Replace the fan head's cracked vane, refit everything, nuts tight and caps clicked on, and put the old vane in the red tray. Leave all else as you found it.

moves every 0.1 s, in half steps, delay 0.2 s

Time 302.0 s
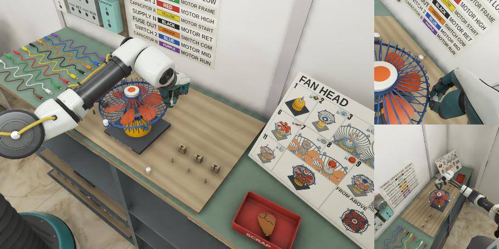C546 R488644413500600501535499594005t516537624i523555625m505557625r490543556l478541551e415606345

hold
Rt500506498i500497499m500497499
Rt500499500i500499500m500499500
Rt500498500i500502500m500502500
Rt500496500i500504500m500504500
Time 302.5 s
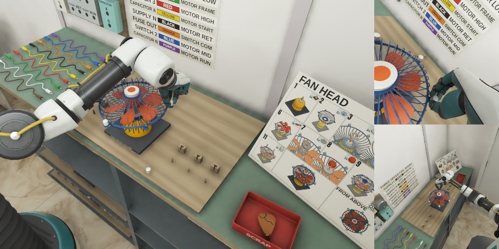C546 R488644413500600501535499594005t515536624i524556625m505557625r490543556l478541551e415606345

Rt500493500i500510500m500508500r500499502l500499502
Ri500510500m500508500r500496503l500499504
Ri500506500m501504500r500499505l500499503
Rt500499500i500501500r500499503l501499505
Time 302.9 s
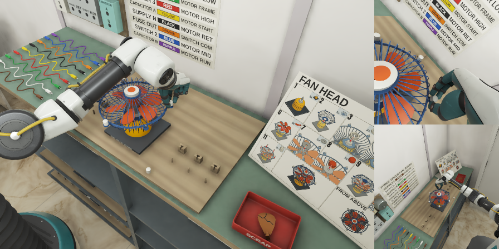C546 R488644413500600501535499594017t515531625i524562626m506563626r490543557l478541552e415606345

Rr500501505l501499504
Rl501499504
R496494498
R496490498r500500502
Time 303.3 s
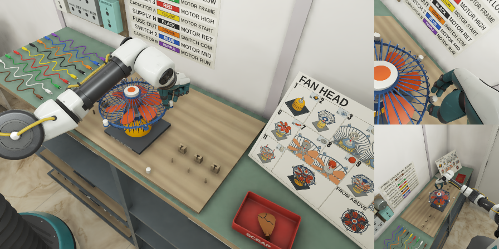C546 R488644413500600501535499594022t515528625i524566626m506565626r490541562l479539558e415606345

R496486500l500500501
R496484500
R496484500r500499501
R498484500
